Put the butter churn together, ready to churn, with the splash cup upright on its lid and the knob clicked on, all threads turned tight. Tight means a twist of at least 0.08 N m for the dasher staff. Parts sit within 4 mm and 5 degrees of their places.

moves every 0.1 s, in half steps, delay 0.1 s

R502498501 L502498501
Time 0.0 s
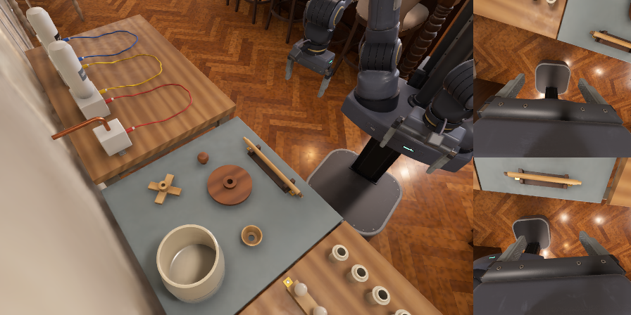C555 R558638418500600500425500567110e607558475 L614637349500600500425500567110e688560366

B503498499
B510494495
B521487490
B531480486
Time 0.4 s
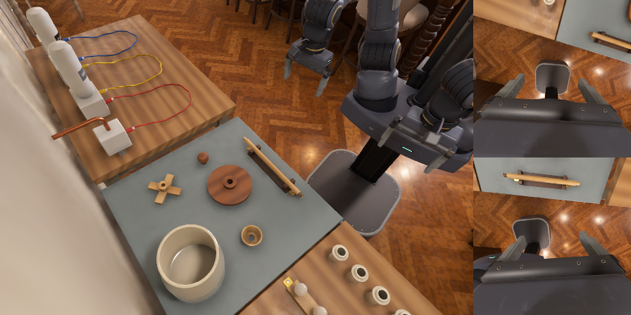C555 R556638418500600500426500567110e606558475 L610636349500600500426500567110e686560366

B541474482
B548470479
L500500500 B553467476
B555465475
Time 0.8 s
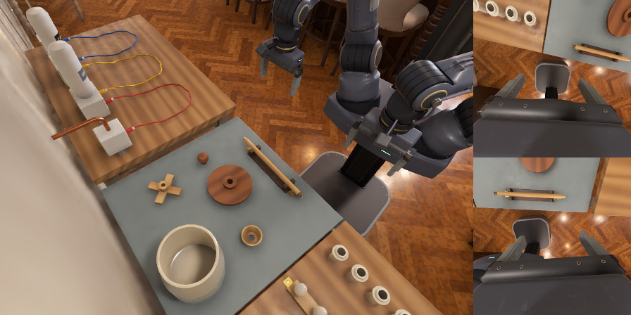C555 R534638419500600500430500571110e589558473 L585637347500600500430500571110e664560361

B557463473
B556464474
B554466475
B549470478
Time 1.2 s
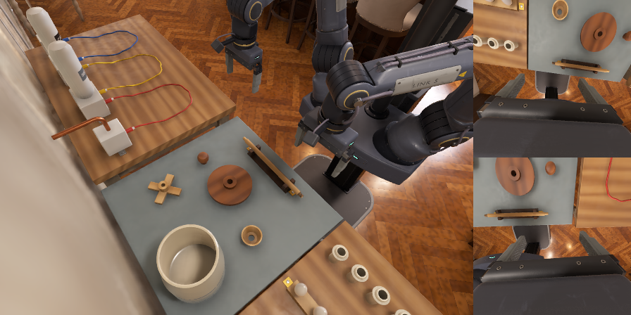C555 R507638423500600500435500576110e566558473 L552637347500600500435500576110e632560355

B540475482
B533479485
B523486490
B513492494
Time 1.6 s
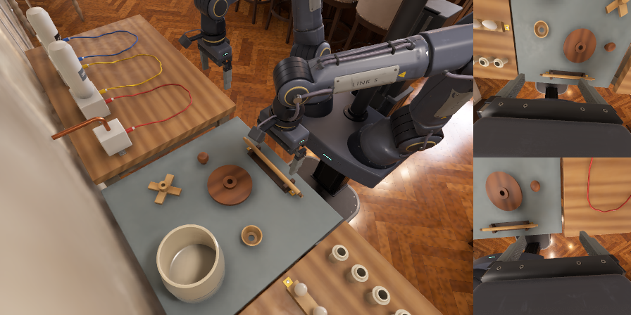C555 R488638427500600500439500579110e548558474 L529637349500600500439500579110e608559352

R505498498
hold
hold
hold
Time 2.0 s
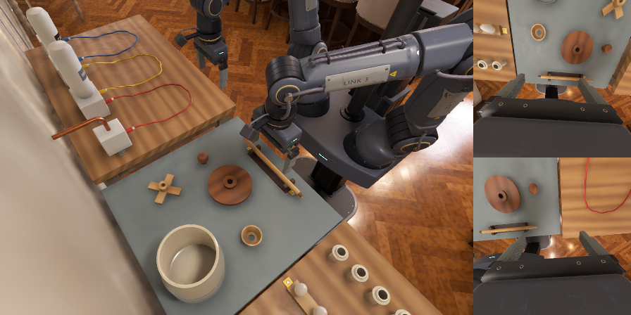C555 R486638427500600500440500580110e545558474 L527636349500600500440500580110e603559352

hold
hold
hold
R510510497499508496460 L480514504498506506460
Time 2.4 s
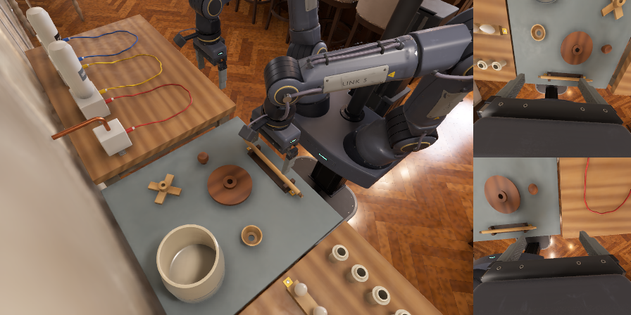C555 R486638427500600500440500580110e545558474 L527637349500600500440500580110e603560352

R516522495499516491460 L453532507497512514460
R523534493499526485460 L428552514495518520460
R528540493498532482500 L416560516494522525500
R530544491496534480500 L408562517493524527462
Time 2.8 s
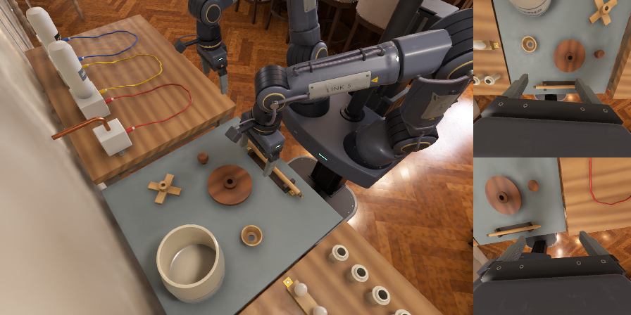C555 R489643426508600499451505587105e543558472 L516644351491600498448497585089e597561352

R531544489496534480460 L405564518492526529500
R531542489496532482460 L405564518492526529500
R531544489498532482467 L405562518492526529500
R531542489498534480500 L405560518492524529500
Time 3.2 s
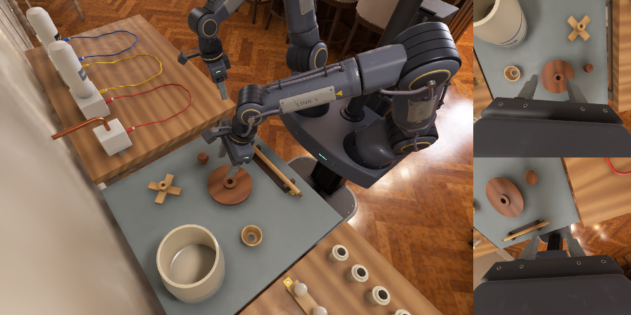C555 R495653424520598493474512596047e539558469 L496658354471596496465493593058e585567353

R529542489496534480500 L407562519495524528500
R529542489496534482500 L408562517495524528500
R529542489498532482500 L408560517492524529500
R529542489498532480500 L407560519492524529500
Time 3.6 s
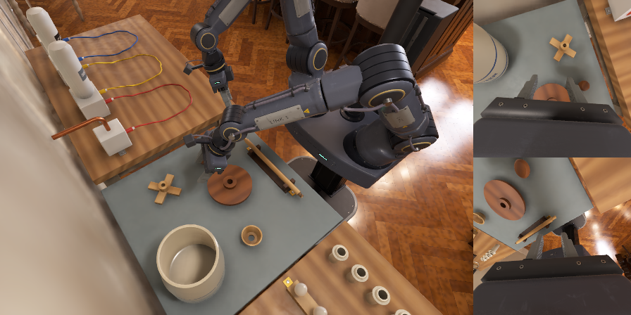C555 R501662422531594485501516599036e535560466 L476671358453588498483493598058e572577353

R529542489496534480500 L406560521492526529500
R528540486496534482500 L409560520493526527500
R528540486498534482500 L411558518495524528500
R527542488498532480500 L423550516496520524500
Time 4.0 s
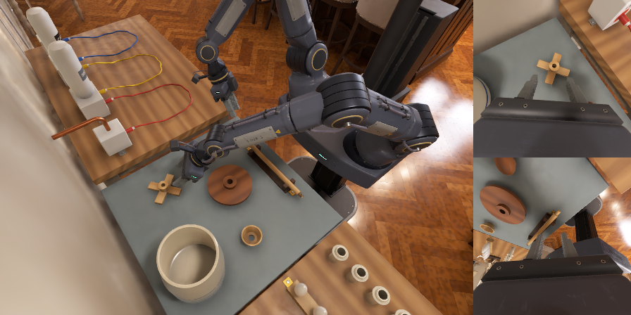C555 R506671419539588474527516595036e529562463 L456684362438578504502497600058e560592352

R527542488496532480500 L441536512495516520500
R527542488496534482500 L466520507
R528542486498534482500 L489506501498504506500
R528540486498534482500
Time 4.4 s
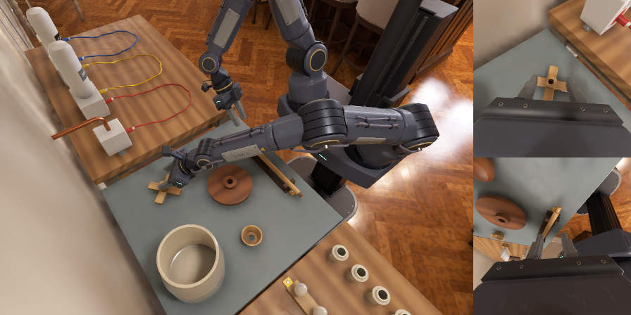C555 R511681417544582463550512586036e522565460 L446691364430571508511500599058e553607350

R528542486496534480500
R525540487496532480500
R523540487498532482500 L502498501
R520534490499528485500
